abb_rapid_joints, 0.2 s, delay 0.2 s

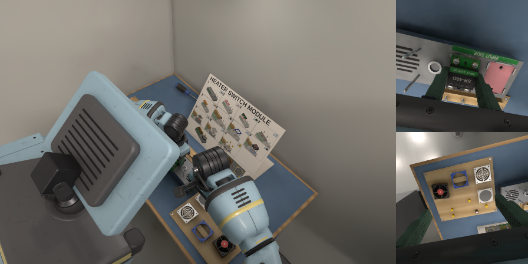R joints 141 39 -90 114 -65 96 -103, 407 -146 238, 0 0 -100, 0 100 0, 110. L joints 107 32 -81 99 83 -95 66, 508 134 56, 0 0 -100, 1 100 0, 44. Torso joints 414. Base. Camera 146 -379 973, 44 48 -76, 77 -64 4
T_ROB_R: MoveAbsJ [141.2,38.6,-89.6,114.4,-65.2,96.3,-102.7], vmax, fine, tool0;
T_ROB_R: g_MoveTo 110.0;
T_ROB_L: MoveAbsJ [107.1,31.9,-81.1,99.2,83.0,-95.3,66.0], vmax, fine, tool0;
T_ROB_L: g_MoveTo 44.2;
Set_torso [413.9];
Set_base [0.0,0.0,0.0];

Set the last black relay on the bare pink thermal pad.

T_ROB_L: MoveAbsJ [107.2,32.1,-80.9,99.5,83.2,-95.5,66.1], vmax, fine, tool0;
T_ROB_L: g_MoveTo 59.2;
